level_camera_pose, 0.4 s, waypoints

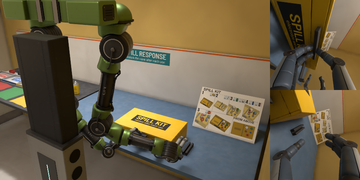R 255 783 1111, 53 15 83, 23 -97 3, 55, tips 0 -36 145, 12 36 147, -12 35 147. L 21 810 1260, 78 24 57, 14 -97 21, 4, tips 0 10 146, 12 -11 145, -12 -11 146. Base. Camera 1736, 0 38 93, 100 1 0
R564696528553515583523403503055t500500500i500500500m500500500 L505703565578524557514403521004t500500500i500500500m500500500 B500500500

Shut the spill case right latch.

R552703523553484583506403477055 L505703565578525557514403522000t500488495i500500499m500516492
